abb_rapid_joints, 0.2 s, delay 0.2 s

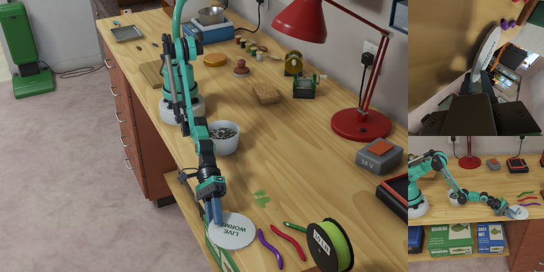R joints 69 64 154 -10 33 -110, 166 -491 896, 20 -82 -53, 63 -31 71, 16. Camera 303 -1251 1632, -16 82 -55, 99 14 -7
MoveAbsJ [69.4,64.1,154.0,-10.3,32.8,-110.2], vmax, fine, tool0;
g_MoveTo 15.7;

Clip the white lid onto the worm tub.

MoveAbsJ [68.7,60.9,156.4,-13.9,26.5,-98.8], vmax, fine, tool0;
g_MoveTo 0.2;
